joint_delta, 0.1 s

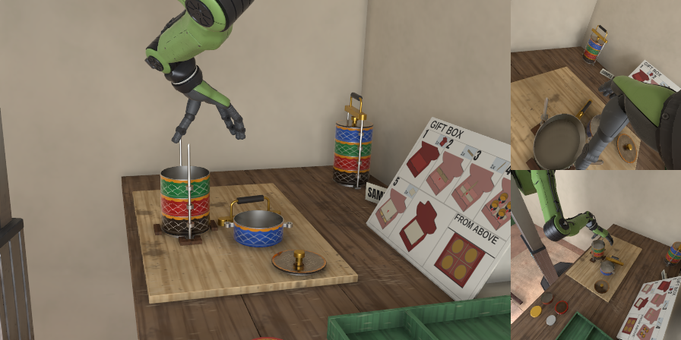R joints -43 56 127 -69 100, 288 -398 1033, 7 5 -100, 60 -80 1, 96, tips 14 -30 114, 23 119 118, 4 120 123, -14 118 118. Torso joints 942. Base. Camera -946 -544 1322, 96 3 -28, 4 -100 2

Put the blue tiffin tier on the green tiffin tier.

R533470464462532500t500499501i500500500m500501500r500500499
